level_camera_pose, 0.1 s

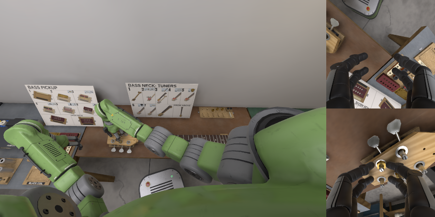R -301 725 265, -10 98 -17, 86 0 -51, 23, tips 18 -20 147, 18 19 146, -18 24 146, -18 -24 146. L -491 655 157, 1 100 0, -78 0 -63, 55, tips 19 36 147, 18 -36 147, -18 -36 147, -18 35 147. Base. Head -16 57. Camera 789, 0 84 54, 100 0 0
R425681316490598483586500449023t500500500i500500500m500500500r500500500 L377664289501600500422500437055t500500500i500500500m500500500r500500500 B500500500 E500500

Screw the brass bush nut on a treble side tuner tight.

R425678316489598482585500447025t500502499i500499500r500501499 L377664289500600500422500437055
